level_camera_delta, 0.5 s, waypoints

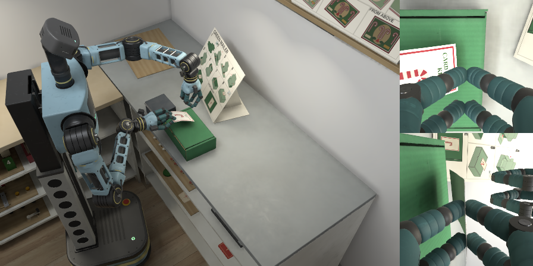R -157 1246 1258, 84 22 49, 20 -97 11, 0, tips 19 -7 130, 19 5 131, -19 6 131, -19 -6 131. L -63 1215 1321, 0 100 -1, 87 0 49, 0, tips 19 7 130, 19 -6 130, -19 -8 130, -19 5 130. Base. Camera 1394, -2 73 68, 100 2 0

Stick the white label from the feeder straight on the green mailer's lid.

R550502463498501503500t500507497i500489494m500487494r500513494 L500500499500500500500t500499499i500504499m500503498r500497498 B500500500
